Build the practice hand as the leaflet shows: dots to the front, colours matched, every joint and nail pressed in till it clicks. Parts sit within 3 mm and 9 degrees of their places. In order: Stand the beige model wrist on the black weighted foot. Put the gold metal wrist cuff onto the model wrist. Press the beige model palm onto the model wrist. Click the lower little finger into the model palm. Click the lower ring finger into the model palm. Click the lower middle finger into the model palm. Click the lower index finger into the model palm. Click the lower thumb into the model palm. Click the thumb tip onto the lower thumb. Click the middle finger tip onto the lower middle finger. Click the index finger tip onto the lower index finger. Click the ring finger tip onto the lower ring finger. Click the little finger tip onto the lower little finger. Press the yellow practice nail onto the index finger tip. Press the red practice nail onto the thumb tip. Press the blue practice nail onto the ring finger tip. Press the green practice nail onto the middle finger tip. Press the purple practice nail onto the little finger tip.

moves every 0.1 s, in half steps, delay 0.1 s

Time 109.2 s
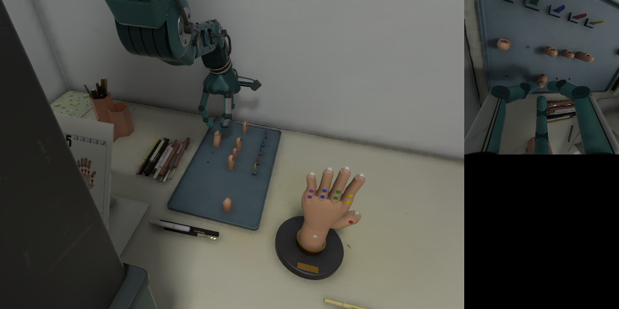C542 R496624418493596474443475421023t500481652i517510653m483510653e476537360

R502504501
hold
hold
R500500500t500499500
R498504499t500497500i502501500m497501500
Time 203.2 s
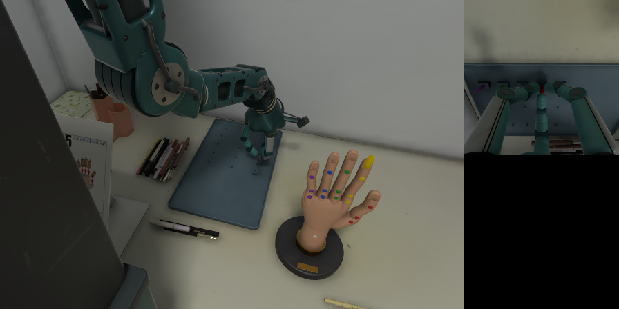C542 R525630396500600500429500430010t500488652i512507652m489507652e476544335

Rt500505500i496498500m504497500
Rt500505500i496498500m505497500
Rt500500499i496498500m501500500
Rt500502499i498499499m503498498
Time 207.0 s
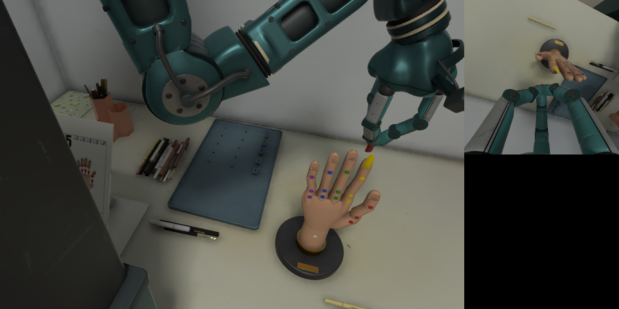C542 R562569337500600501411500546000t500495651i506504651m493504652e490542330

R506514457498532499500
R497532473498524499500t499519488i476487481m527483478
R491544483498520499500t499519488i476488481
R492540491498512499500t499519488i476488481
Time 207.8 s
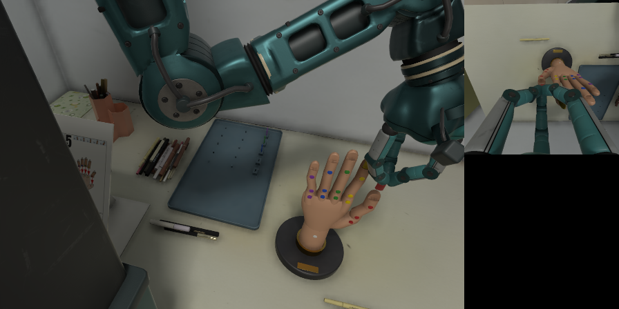C542 R563577325500600499430501571000t500495651i506504651m493504652e489543328

Rt499519488i475488481m527483477
Rt499519488i475488481m527483477
Rt499519488i475488481m527483477
Rt499519488i475488481m527483477
Rt499519488i476488481m527483477
Rt499519488i475488481m527483477
R501504503499494497500t499519488i475488481m527483477
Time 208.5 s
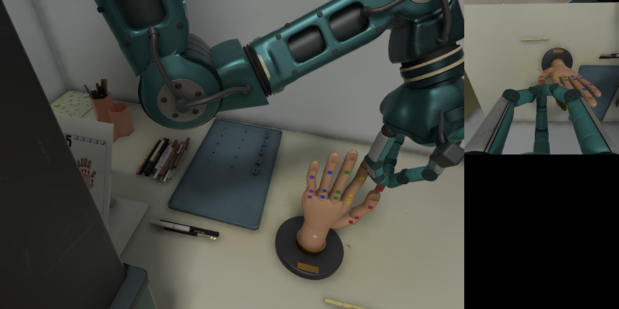C542 R563578325500600499429501571000t500495651i506504651m493504652e489543328

R501508503497488494500t499519488i475489481m527483477
R499510502t499519488i475489481m527483477
R499510502499496497500t499519488i475489481m527483477
R499512502t499519488i475489481m527483477
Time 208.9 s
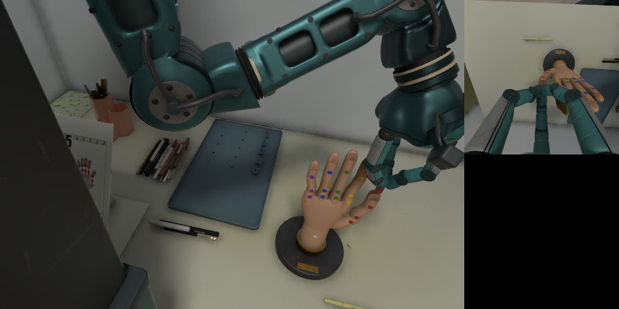C542 R563579326503600498426504567000t500495651i506503651m493504652e486543328

R500512500t499519488i475489481m527483477
R502510501t499519488i475489481m527483477
R502508501t499519488i475489481m527483477
R501506503t499519488i475489481m527483477
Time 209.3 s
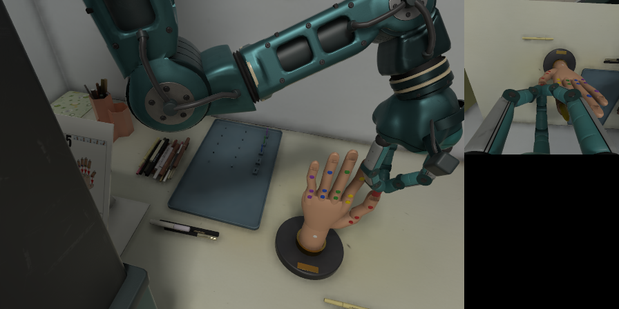C542 R563582326503600498426504567000t500495651i506503651m493504652e485544328

R499506502t499519488i475489481m527483477
R499508502t499519488i475489481m527483477
R500510500t499519488i475489481m527483477
R500510500t499519488i475489481m527483477
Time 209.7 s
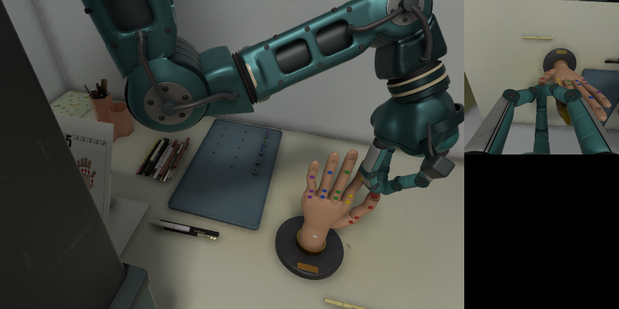C542 R563583326504600498426504567000t500495651i506503651m493504652e485544328

R500512500t499519488i475489481m527483476
R500512500t499519488i475489482m527483477
R500512500t498519488i475489482m527483477
R500512500t498519488i475489482m527483477
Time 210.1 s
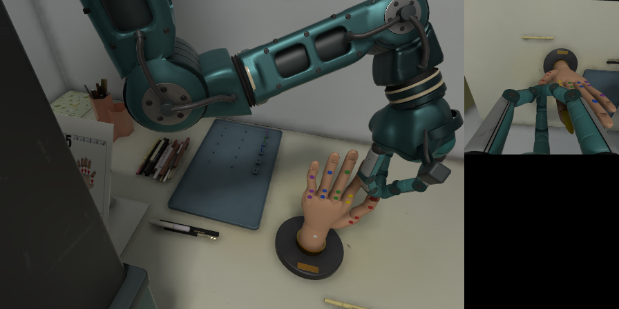C542 R563585326504600498426504567000t500495651i506504651m493504652e485544328

R497516501t498519488i475489482m527483477
R497520501t498519488i475489482m527483477
R497524501t498519488i475489481m527483477
R497524501t500520487i476486481m527485479
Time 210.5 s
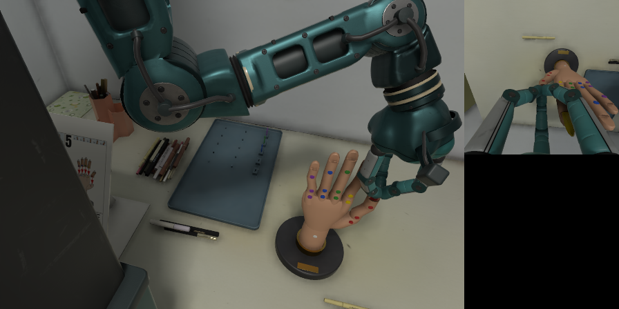C542 R563586326505600498426505567000t500495651i506504651m493504652e485544327

hold
hold
R499512502t500514492i483490489m518489488
R500502500t500503499i495497498m505497498
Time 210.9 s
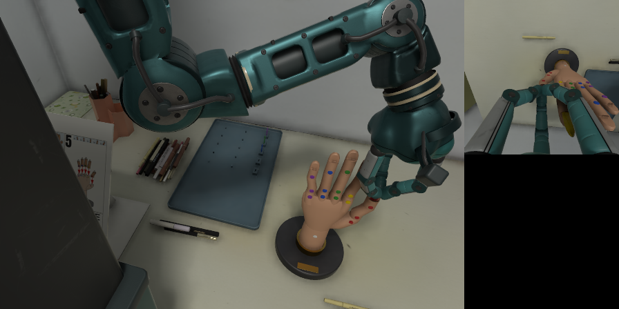C542 R563586326505600498426505567000t500495652i506504651m493504652e485544327

R500502500t500499500i501500500m500500499
R500500500t500499500i501501500m499500500
R499490502t500498499i502501499m499501499
R502476501500498500500t500497499m499501499
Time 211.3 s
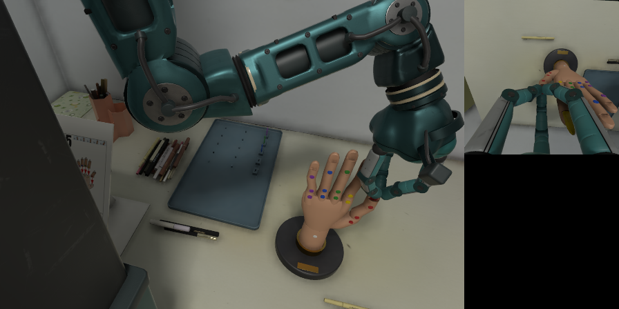C542 R563585326503600498426504567001t500493652i508505652m491505653e485544328

R507456495500494500500t500493500i505503500m496502499
R511442493499488502500m496502500
R512440502499480502500t500495501i503502501m497502501
R511446518499474502500
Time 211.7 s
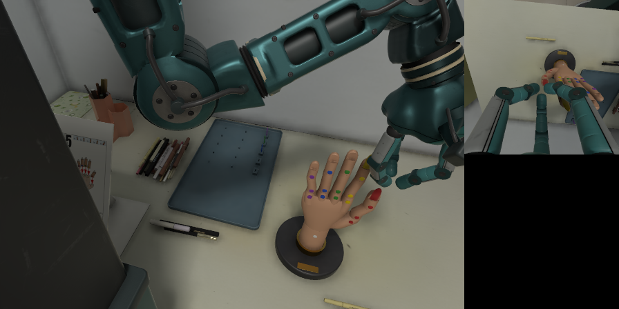C542 R565576326503600498422504562011t500486652i512507651m488507652e488543328

R506458533499470502500i501500501
R500472544501466503500
R490486559502462501500
R476500574500456500500
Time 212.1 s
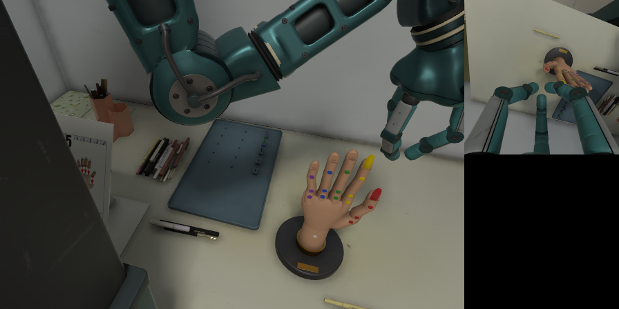C542 R566568333502600498410503543014t500485652i513508652m487508652e491542329

R463518589500450500500
R454532601503448499500
R450544605503448499500
R446550603501450498500
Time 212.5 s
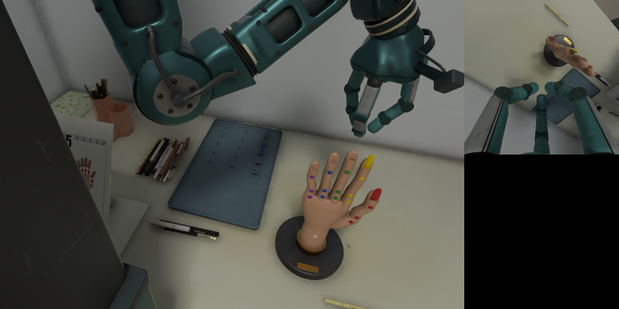C542 R558572352503600499400503508014t500485652i513508652m487508652e485544331

R445556600501452498500
R446560596503454499500
R447564594503456499500
R445568593503458499500
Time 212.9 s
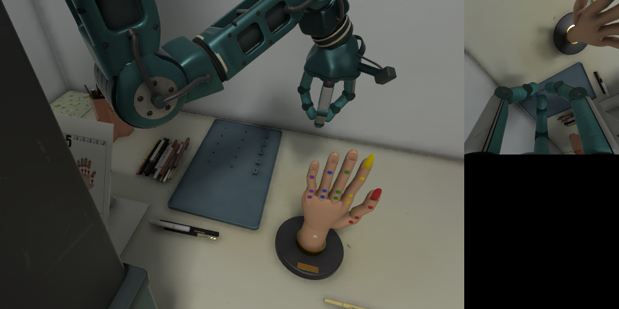C542 R547584372504600500403504474014t500485652i513508652m487508652e477545330

R446572591502458497500
R448574588502460497500
R451580582503462499500
R454584577503466499500
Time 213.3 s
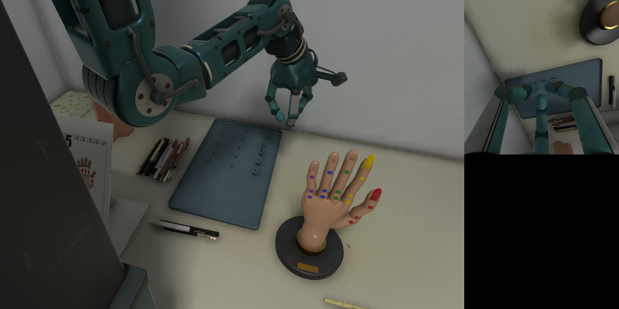C542 R536598391506600502415506447014t500485652i513508652m487508652e474545331

R462584563503472499500
R472578546501478498500
R484570528503486499500
R491558516503492499500
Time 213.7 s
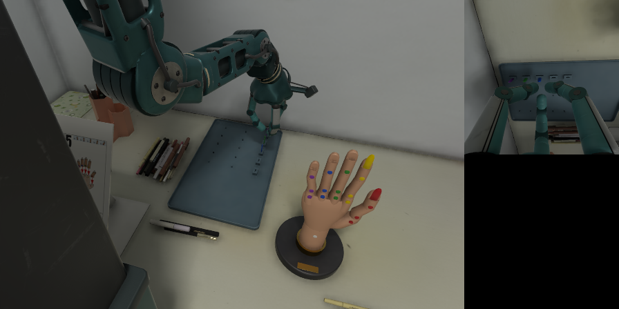C542 R529615403506600503427506432014t500485652i513508652m487508652e476544335

R496540507
R498524503
R500512500
R500508500
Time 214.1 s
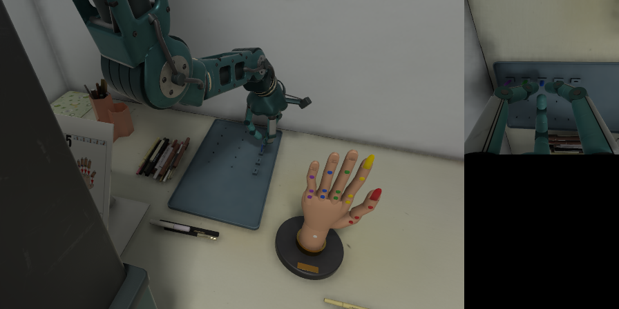C542 R528623405506600504429507430014t500485652i513508652m487508652e477544338

hold
R500502500
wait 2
R500506500t500498500i502501500m498501500
R500512500
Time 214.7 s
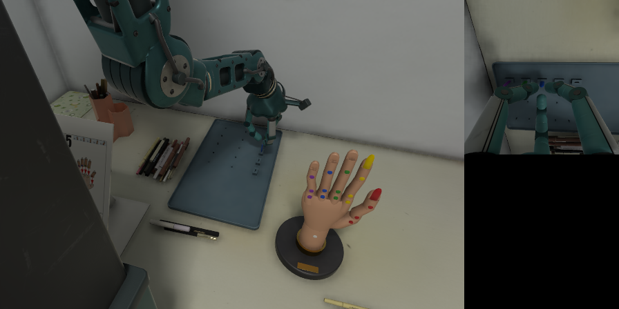C542 R528623405506600504429507430014t500485652i513508652m487508652e477544339

R499520502
R499526502
R501524503498500499500
R502518501
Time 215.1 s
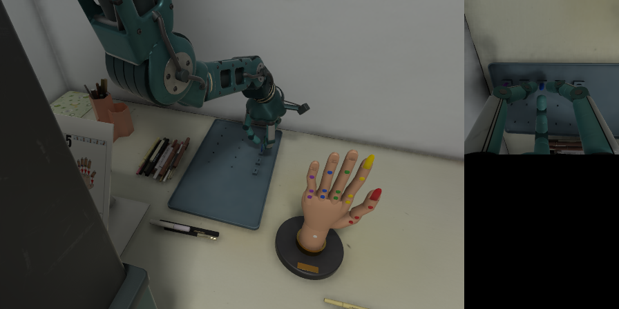C542 R528627405506600504428507430018t500483652i515509652m485509652e478543340

R500508500500500500500
hold
hold
hold
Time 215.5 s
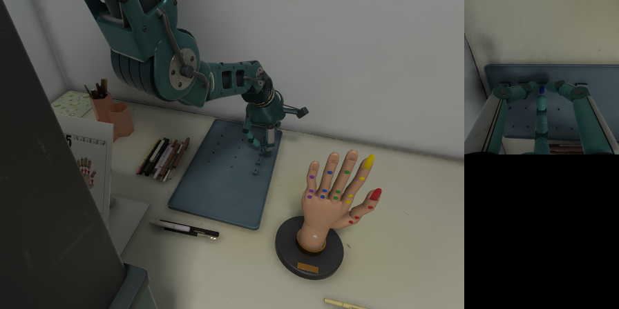C542 R528630405506600503429507430018t500483652i515509652m485509652e479543342

Rt500505500i496497500m504498500
hold
Ri496497500m504497500
Rt500505500i495497500m505497500
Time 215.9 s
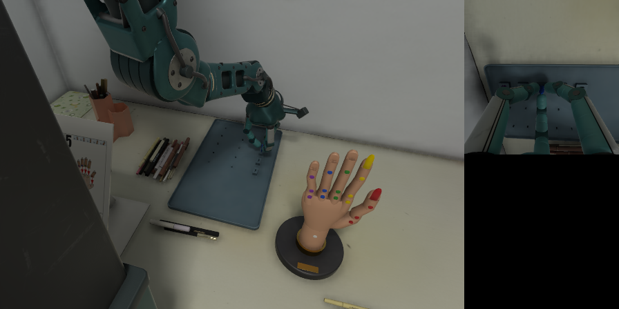C542 R528630405506600503429507430011t500487652i512507653m488507653e479543342

Ri495497500
Rt500505500i495497500m505497500
Rt500505500i495497500m505497500
Rt500501499i497498498m503498498
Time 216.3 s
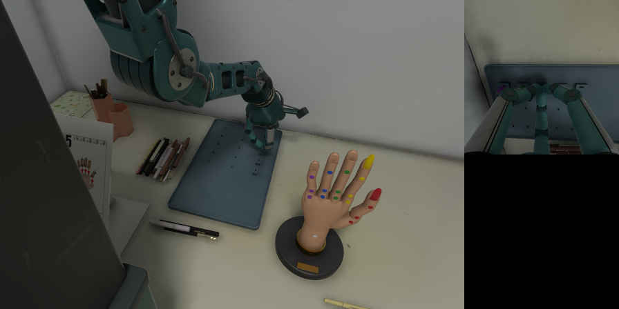C542 R528630405506600503429507430001t500492653i508504653m492505653e479543342

Rt500504497i493496495m507496495
Rt500506495i491495493m509495493
Rt500506497i492495495m508495495
hold
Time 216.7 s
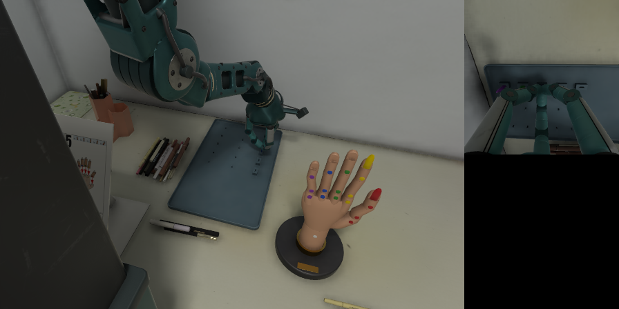C542 R528630405506600503429507430000t500493651i506504652m493504652e479543342

R500498500i493496496
R500494500
R500490500
R500488500
R500488500
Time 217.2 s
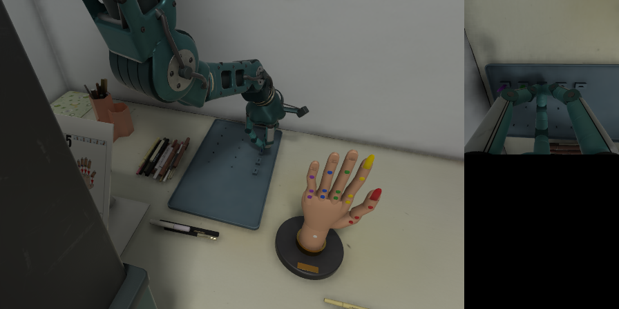C542 R528629405506600504429507430000t500493652i506504652m492504652e479543341

R500490500
hold
R500498500
R500498500
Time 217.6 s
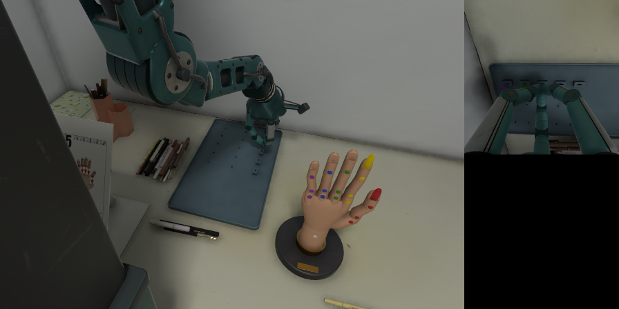C542 R528627405506600504429507430000t500493652i506504652m492504652e478543340

hold
hold
hold
R501488498t500510494i486493491m515491490
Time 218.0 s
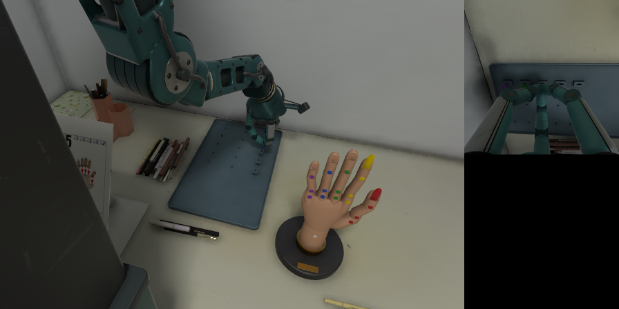C542 R528626405506600503429507430000t500493652i506504652m492504652e478543340

R500474496500502500500t500517489i478488483m524486481
R501452489500506500500t500519488i475486480m527484478
R505436480500512500500
R508424461499524502500m527484478
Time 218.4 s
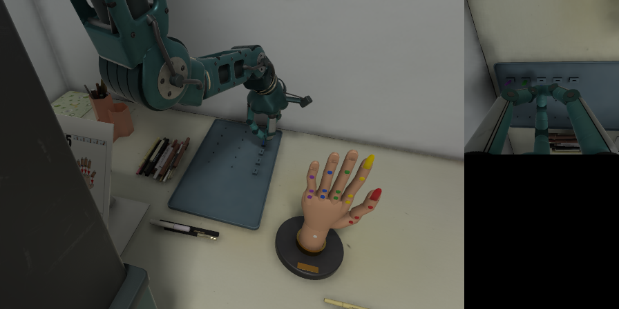C542 R528619403506600503427507432000t500494651i505503651m493504652e477544338

R512418442499534502500i476487481m527484478
R516414427499544502500i476487481
R519414414499552502500
R521418406499556502500
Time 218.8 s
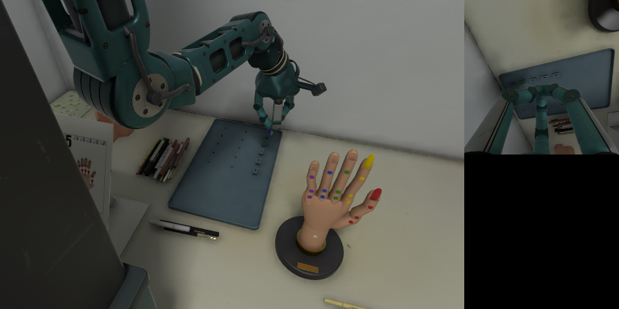C542 R531602391506600502412506454000t500495651i505503651m493504652e472545330

R520422403497558501500
R521424402497560501500
R522426400497560501500i476488481
R523428398497562501500i476488482
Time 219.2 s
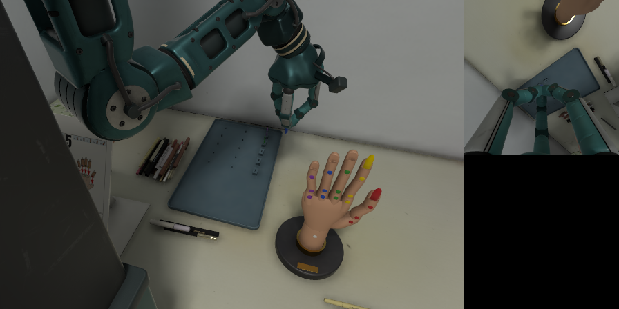C542 R535586371506600500400506493000t500495651i505503651m493504652e468545325

R524428396496562500500i476488482
R524428396496564500500i476488482
R523432398496562500500t499517489i476488482
R521438406498558499500t499517489i476488482
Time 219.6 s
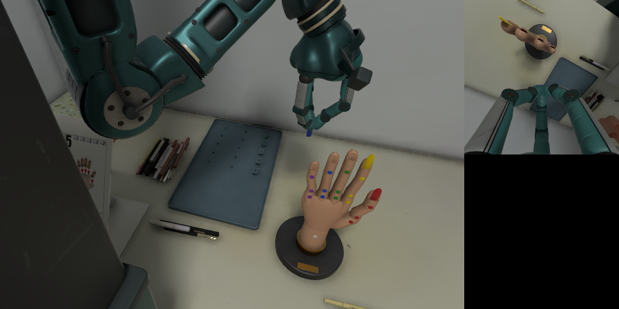C542 R539571349505600497407506537000t500495651i505503651m493504652e470545326

R521446415497552501500t499517489i476488482
R516462435497542501500t499517489i476488482
R512476454497530501500t499517489i476488482
R509494473497518501500t499517489i476489481m527484477
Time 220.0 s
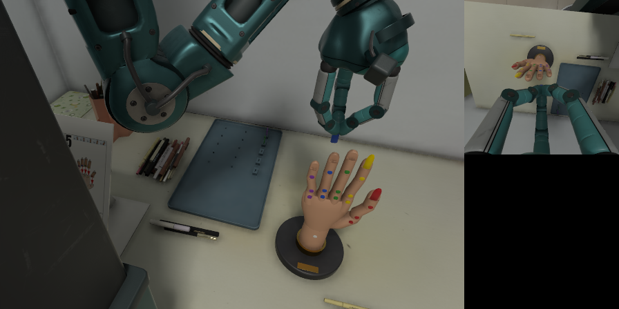C542 R543561334504600496425506565000t500494651i505503651m493504652e478545328

R504506484497510501500t499517489i476489482m527484477
R501510494497504501500t499517489i476489482m527484477
R501506498t499517489i476489482m527484477
R502504501t499517489i476489482m527484477
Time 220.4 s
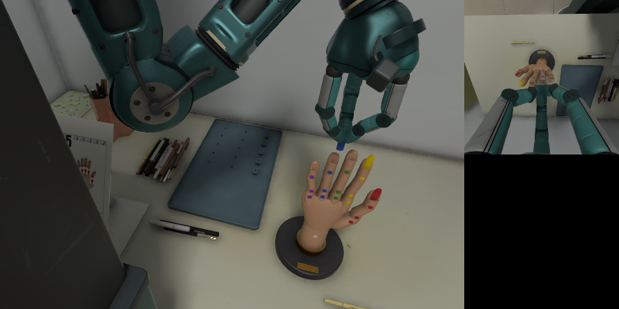C542 R543562331503600494429506570000t500494651i505503651m493504652e479545329

Rt499517489i476489482m527484477
Rt499517489i476489482m527484477
Rt499517489i476489482m527484477
Rt499517489i476489482m527484477
Rt499517489i476489482m527484477
Rt499517489i476490482m527484477
R500504500502496505500t499517489i476490482m527484477
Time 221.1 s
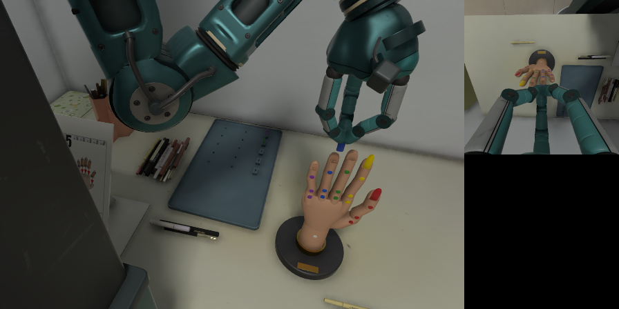C542 R544562331503600494429506570000t500494651i505503651m493504652e479545329

R500508500501494510500t499517489i476490482m527484477
R500510500502496508500t499517489i476490482m527484477
R500510500t499517489i475490482m528484477
R500512500t499517489i475490482
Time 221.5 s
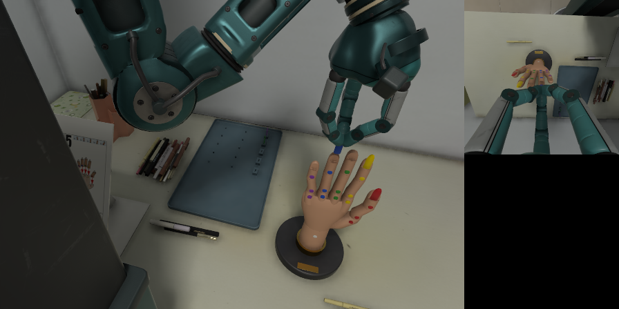C542 R543564331498600495427502568000t500494651i505503651m493504652e480544329

R499512502t499517489i476490482
R499510502t499517489i476490482m528483476
R499506502t499517489i476490482m528483476
R501506503t499517489i476490482m528483476
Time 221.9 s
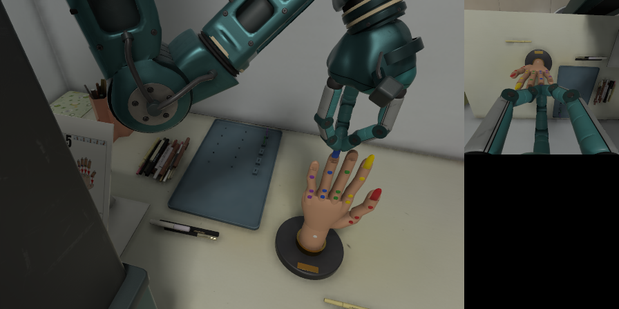C542 R543566331498600495427502568000t500494651i505503651m493504652e479545328

R501506503t499517489i476490482m528483476
R500508500t499517489i476490482m528483476
R498510499t499517489i476491482
R498512499t499517489i476491482
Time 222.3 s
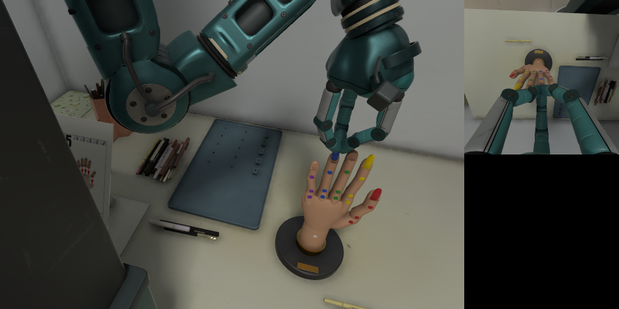C542 R543567331498600495427502568000t500494651i505503651m493504652e479545328

R500512500t499517490i476491483
R500512500t499517490i476491483
R500516500t499516490i476491483
R500520500499500502500t498516490i476491483
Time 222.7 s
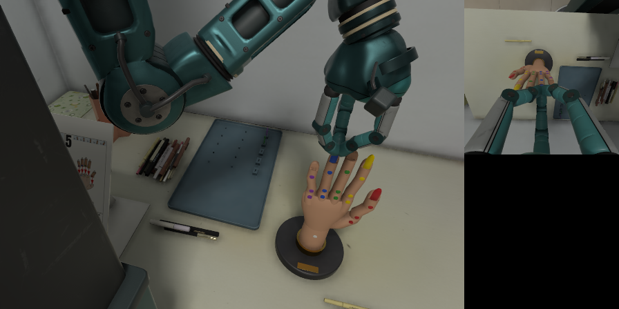C542 R543569331499600495427502568000t500495651i505503651m493504652e478545328

R500524500t500518488i476486480m526485479
R500528500
R502500501500500500500
R500500500499500502500
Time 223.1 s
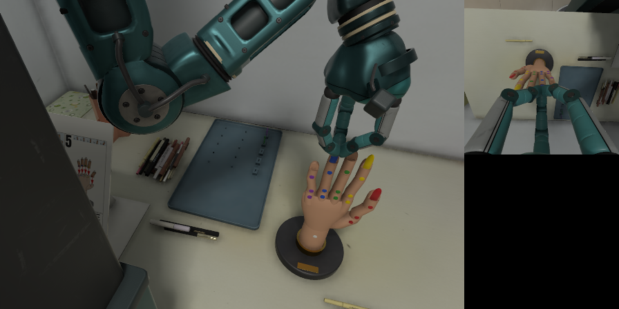C542 R544569331499600495427503568000t500494650i505503650m493504651e477545328

R503504499499500502500
hold
hold
hold
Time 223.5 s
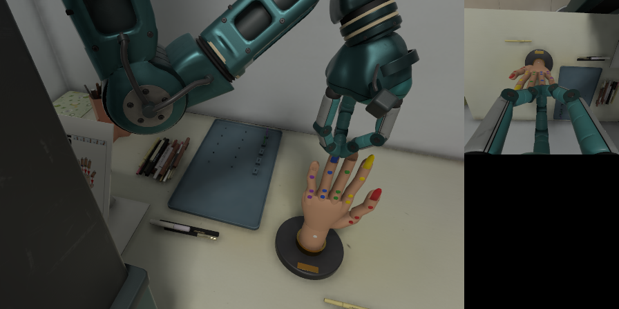C542 R544569331498600495427502568000t500495650i505503650m493504652e478545328

hold
R500498500t500513492i481489486m521488485
R497500501t500505498i493496496m508496496
R497500501t500499500i501500500m499500500
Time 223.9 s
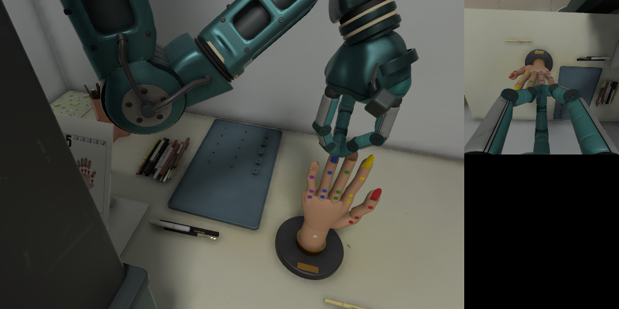C542 R544569331498600495427502568000t500495650i505503651m492504652e478545328

Rt500499500
Rt500498499i501501499m499501499
Rt500498499i501501499m499501499
Rt500495500i505503500m496502500
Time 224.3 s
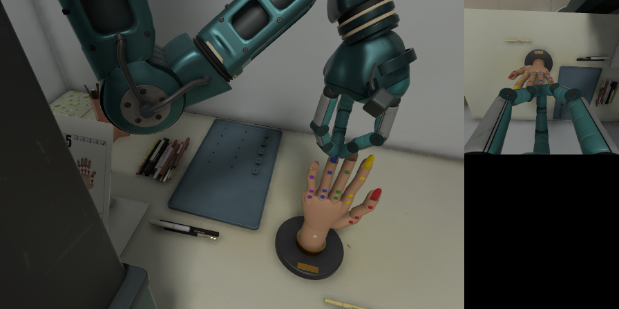C542 R543569331498600495427502568002t500492651i507504651m490506652e477545328

Rt500494501i506504501m495503500
Rt500494502m497502501
hold
Rt500498501i502501501
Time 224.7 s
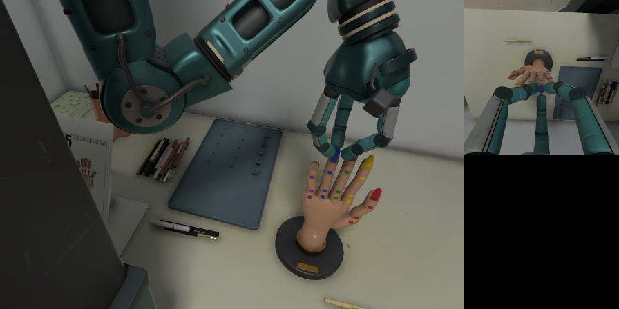C542 R543569331498600495427502568014t500485652i513507652m486508652e477545328

R500498500
hold
Rt500499500
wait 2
R500494500
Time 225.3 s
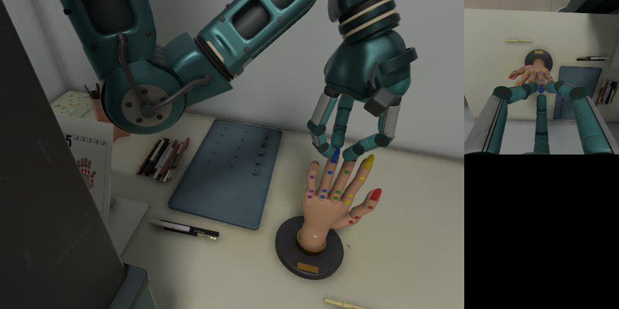C542 R543569331498600495427502568016t500484652i514508652m486508653e477545328

R500490500
R499486502
R498486503
hold
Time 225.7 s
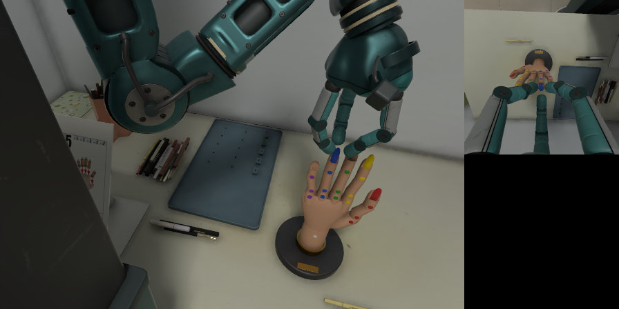C542 R543567332499600495427502568016t500484652i514508652m486508653e478545328

hold
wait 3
Rt500505500i496498500m505497500
hold
Ri496498500m505497500
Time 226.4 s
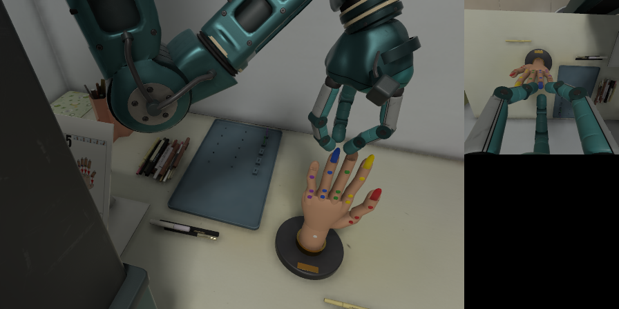C542 R543566332498600495427502568012t500486652i512507653m488507653e479545328

Rt500505500i496497500m505497500
Ri496497500m505497500
Rt500505500i495497500m505497500
Rt500505500i495497500
